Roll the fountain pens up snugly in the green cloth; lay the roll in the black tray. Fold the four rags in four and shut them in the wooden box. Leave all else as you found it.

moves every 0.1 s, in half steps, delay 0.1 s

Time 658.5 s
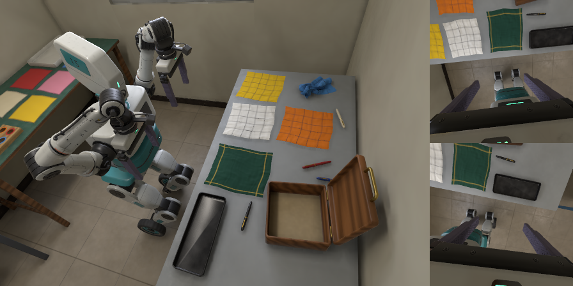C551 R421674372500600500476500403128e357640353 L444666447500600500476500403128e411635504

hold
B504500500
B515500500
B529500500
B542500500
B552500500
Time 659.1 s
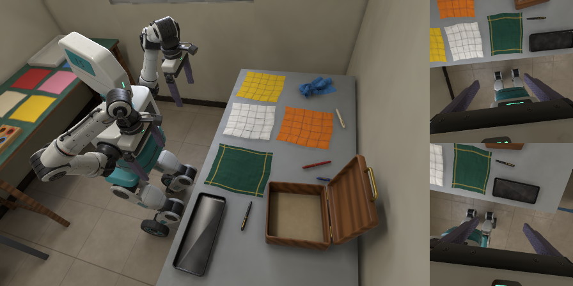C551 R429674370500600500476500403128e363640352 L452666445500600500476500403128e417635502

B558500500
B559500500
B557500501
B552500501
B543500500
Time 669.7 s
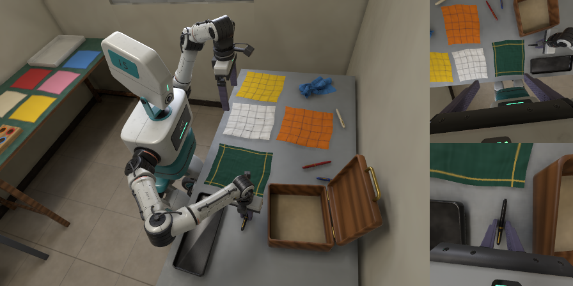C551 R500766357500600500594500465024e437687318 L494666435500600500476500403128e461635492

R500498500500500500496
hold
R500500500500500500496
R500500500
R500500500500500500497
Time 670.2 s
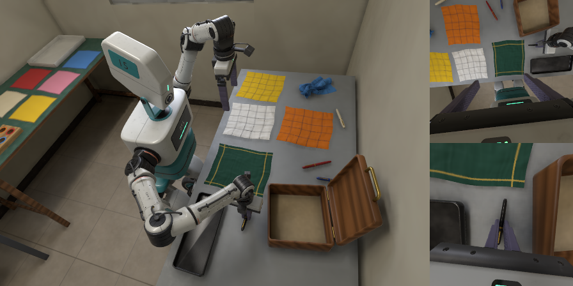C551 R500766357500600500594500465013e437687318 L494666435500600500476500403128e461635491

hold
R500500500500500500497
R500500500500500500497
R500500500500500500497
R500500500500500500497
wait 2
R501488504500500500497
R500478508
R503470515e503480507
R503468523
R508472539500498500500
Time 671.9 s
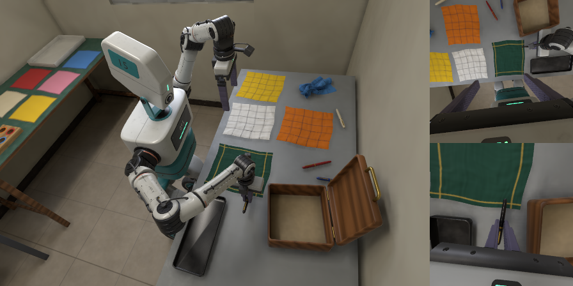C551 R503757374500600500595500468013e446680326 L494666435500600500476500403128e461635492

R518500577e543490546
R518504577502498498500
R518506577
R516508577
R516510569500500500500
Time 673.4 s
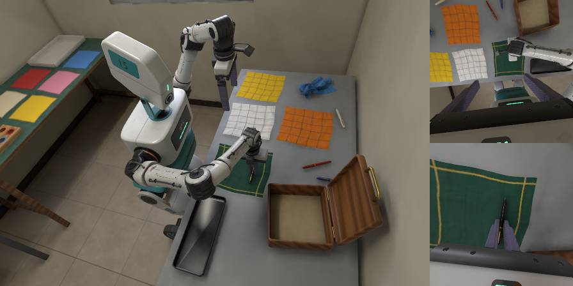C551 R511766411500600500596500470013e466682352 L494666435500600500476500403128e461635492

hold
R500502500
hold
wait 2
R500498500
R500486500
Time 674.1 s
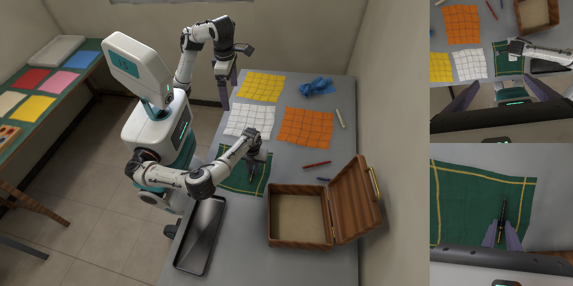C551 R511766411500600500596500470022e467682352 L494666435500600500476500403128e461635492

R500474500
R500462500
R500452500500500500503
R497448495
R494448491500500500506e485472495
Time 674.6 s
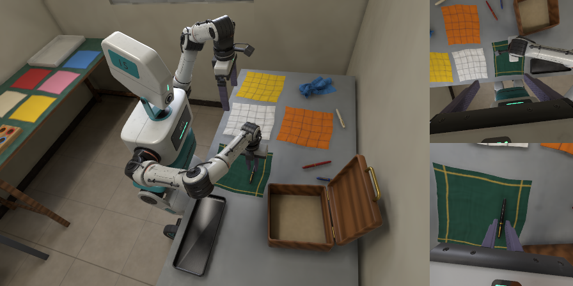C551 R511756411500600500596500471022e465679352 L494666435500600500476500403128e461635492

R488448481e479470485
R480450471500500500503e474474476
R471452461
R467454454500500502503
R461458445
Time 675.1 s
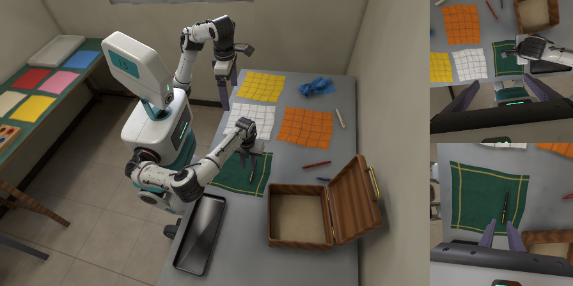C551 R505742403501600500596500471034e459672346 L494666435500600500476500403128e461635492

R454464435500500500503
R448470428e437492442
R447476423e432496443
R448482426e436504447
R453490433500500502503
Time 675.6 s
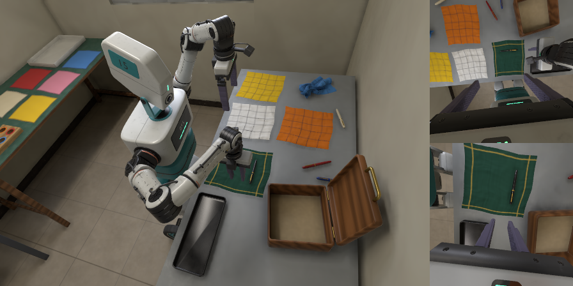C551 R493734384501600501596499470037e443670330 L494666435500600500476500403128e461635491

R462496447
R473498464
R486498481
R495500495498500502500
R500500500
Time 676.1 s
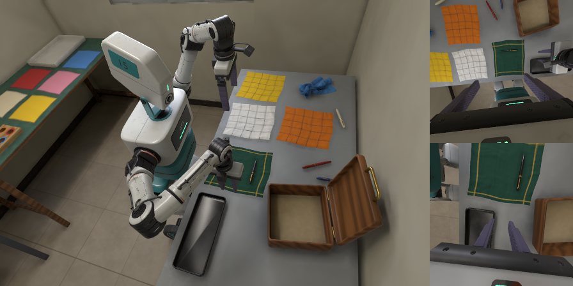C551 R485733373501600501596500471040e431673320 L494666435500600500476500403128e461635492

hold
hold
hold
B499500497
B499500487
B500500472
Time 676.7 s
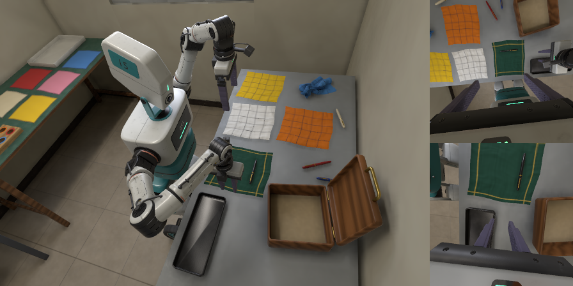C551 R485733373500600500595500470040e431673321 L494666434500600500476500403128e461635491

B501500458
R498500498 L501500496 B500500446
R498500498 L498500498 B500500437
B500500431
B500500429
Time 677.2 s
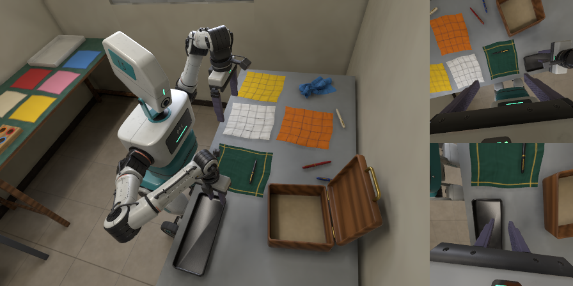C551 R471733360500600500589500454040e409673317 L491666419500600500460500408128e468635480

B500500430
L500500500 B500500433
B500500439
B500500449
B500500462
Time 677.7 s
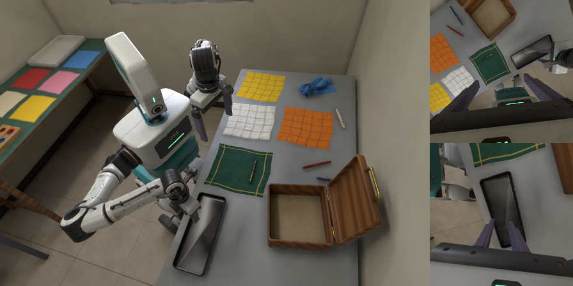C551 R447733344500600500574500433040e376673319 L481666396500600500437500422128e475635462

B500500475
R502500500 L502500502 B500500489
hold
R502500502
hold
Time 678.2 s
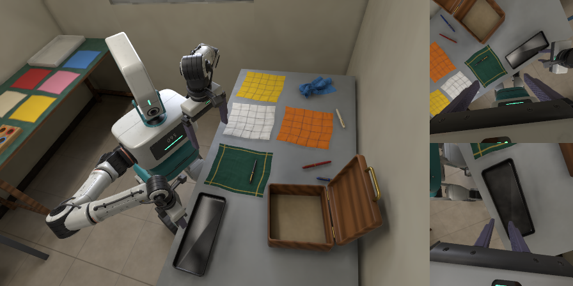C551 R438733341500600500568500427040e366673322 L477666390500600500431500428128e476635456

R500500500 L500500500
hold
hold
L511504504500498500500
L525510509498496498494e530506514
L538516514497496495500e548512523
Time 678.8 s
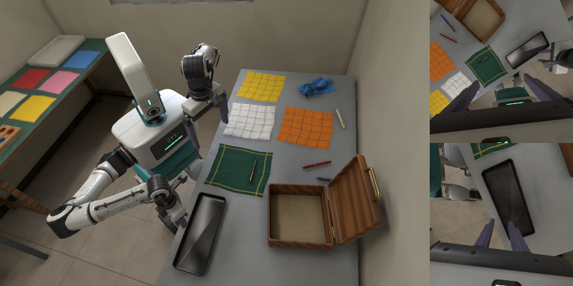C551 R438733341500600500568500427040e366673322 L478667391500600500432500427128e476635457

L549520519497494495488e547510528
L559524523497492495500
L568530525497490493492
L581538525496488491500
L588542527494486491492e538512551
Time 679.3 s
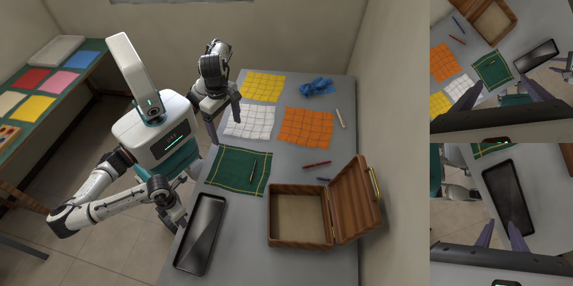C551 R438733341500600500568500427040e366673322 L492673396505600497437501423108e488637466

L592546528494486491500e534514550
L593548526494486491491e536518544
L592552520496486489500e544530536
L590554517496486489492e549536531
L589556515494486489500e541534529
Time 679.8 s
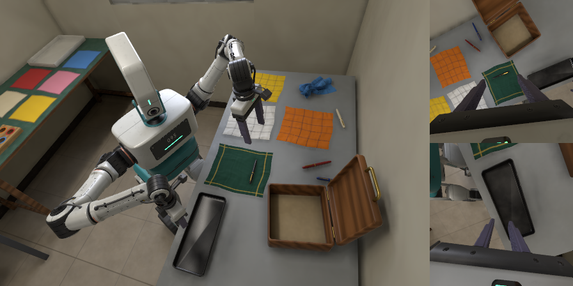C551 R438733341500600500568500427040e366673322 L517686403515599494448502415091e499643479

L587556512494486489492e531528525
L586558508494486489500e535534518
L585560504494486489492e538540514
L582562501494486491500
L580560499494486491491
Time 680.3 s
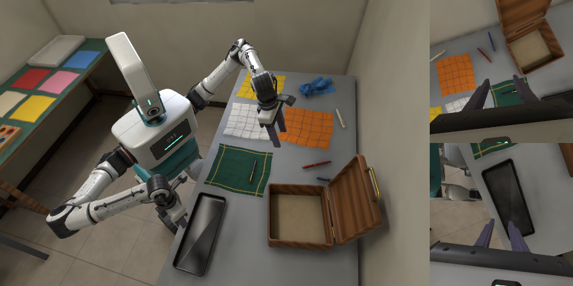C551 R438733341500600500568500427040e366673322 L541702407526596491460503408067e510653485

L578560496494486489500
L577562494494486489492e529540496
L576564488494486489500e531544490
L575566485494486489494e530548486
L569564484495492493500
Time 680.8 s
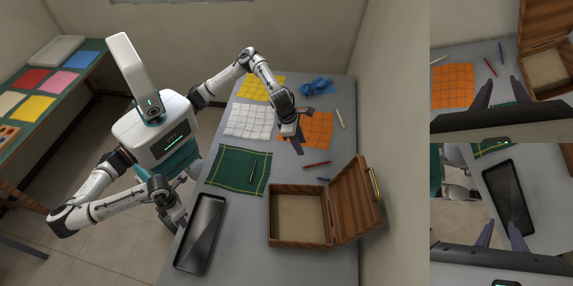C551 R438733341500600500568500427040e366673322 L563719406536593491473501404050e518663484

L561564480497496497496
L553560481
L545556481500500498497
L538548484
L530540484
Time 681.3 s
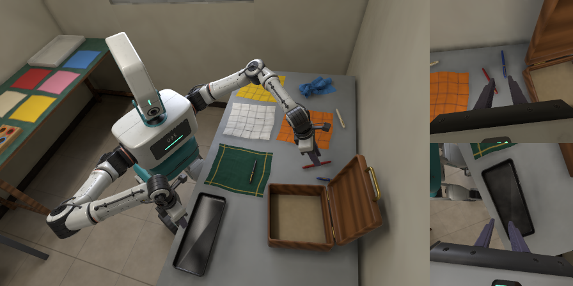C551 R438733341500600500568500427040e366673322 L579737401539591491477500403037e523674476

L521530486
L516522491
L509512494
hold
hold
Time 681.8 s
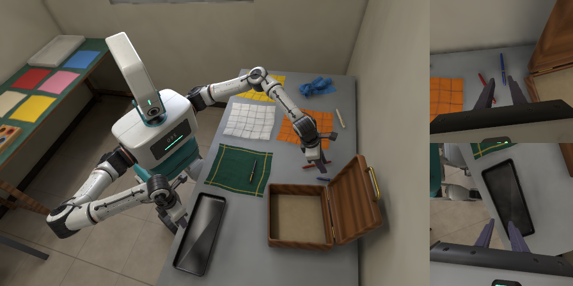C551 R438733341500600500568500427040e366673322 L585745398540591491477500403037e525678471

hold
hold
L505508497500502500497
L509520494500502500496
L515534489
L519542488500502500500e503518478
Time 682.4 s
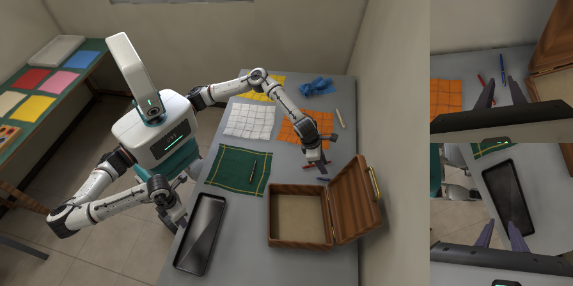C551 R438733341500600500568500427040e366673322 L586747397540591490476500403037e525679471

L523544489e503522478
L522546490498502500496e504524480
L520548492
L520546494500502500497
L516536493
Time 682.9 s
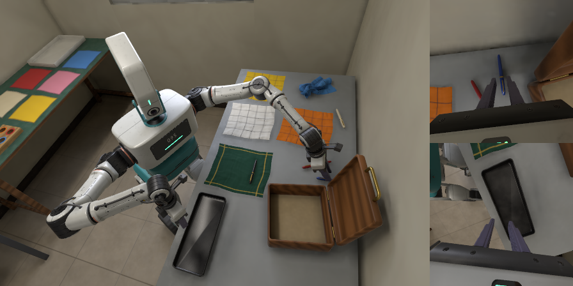C551 R438733341500600500568500427040e366673322 L592759395539591490475500403029e526686465

L511526496
L506512499
hold
hold
L500500500500500500496
hold
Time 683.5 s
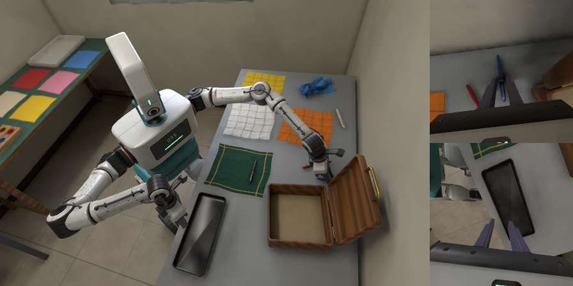C551 R438733341500600500568500427040e366673322 L594765394539591489474500403026e526690462

hold
hold
L500500500500500500496
hold
L500500500500500500496
hold
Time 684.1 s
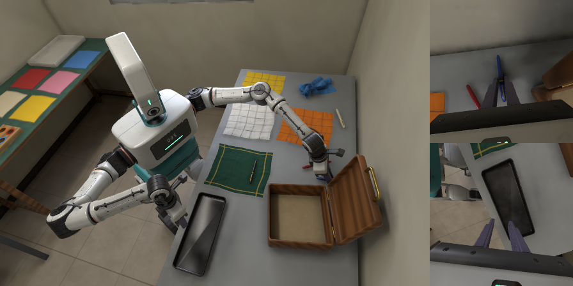C551 R438733341500600500568500427040e366673322 L594765394539591489474500403018e526690462

L500500500500500500496
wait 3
L500500500500500500497
L500500500500500500497
L500500500500500500497
L500500500500500500497
L500500500500500500497
hold
L497490503
L492480507500504500500
L490470508500506500500
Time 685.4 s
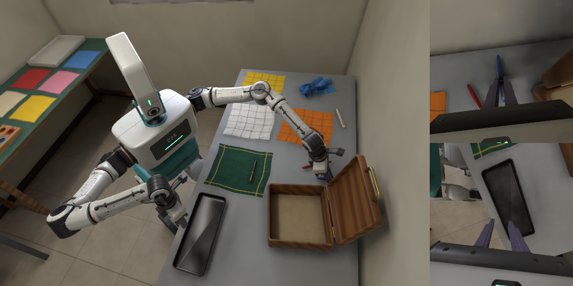C551 R438733341500600500568500427040e366673322 L594764394539591489474500403013e526690463

L487464512500506500500
L483464513500510500500
L478468516500514500500
L472474518500518500500
L467478522500522500500e499480555
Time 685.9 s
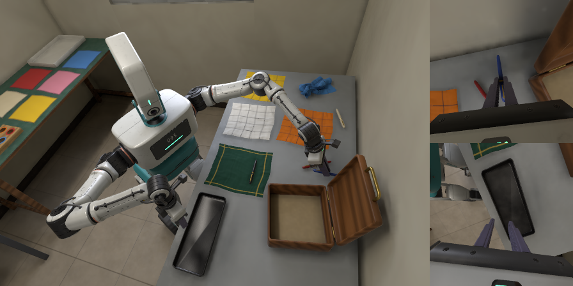C551 R438733341500600500568500427040e366673322 L589755398538591485464500407013e527684472

L460480526500526500500
L453480529500528502500
L448482532502530502500
L444484533502530500500
L442484531500530500500
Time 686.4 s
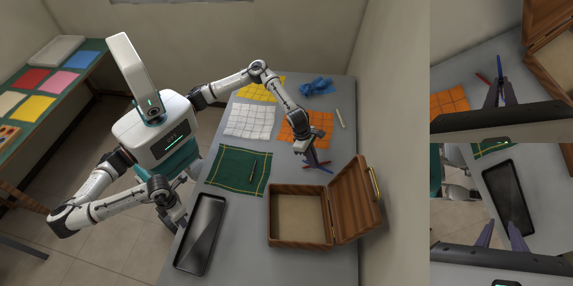C551 R438733341500600500568500427040e366673322 L576749406533591476441500419013e526682489

L440486530500530502500e489504563
L438490530502530502500e488508557
L439492528502532500500e487512552
L439494526500532500500e488518548
L438494524500530502500e486514546
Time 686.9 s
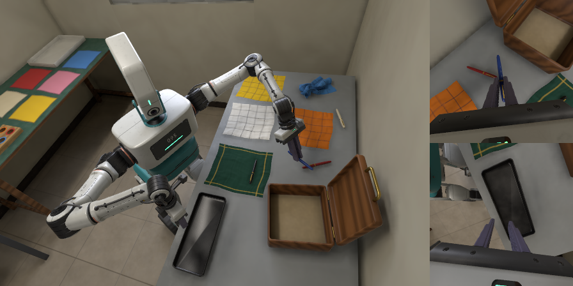C551 R438733341500600500568500427040e366673322 L560746413525591467420501440013e522684506

L439496520502530502500e487514540
L439500518502530502500
L440502514500530502500
L441504510500530500500
L441506508500532500500
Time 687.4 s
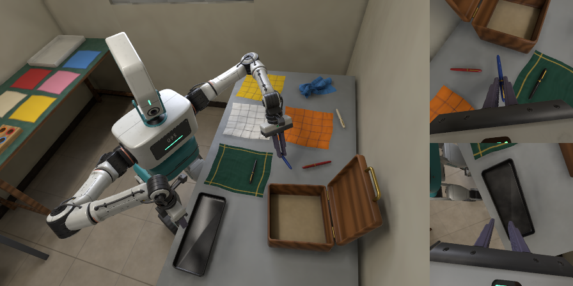C551 R438733341500600500568500427040e366673322 L543745418514591461406500465013e519689517

L441510506502532500500
L440512504502530502500
L440514502500530502500
L441518500500530500500
L441520500500530500500
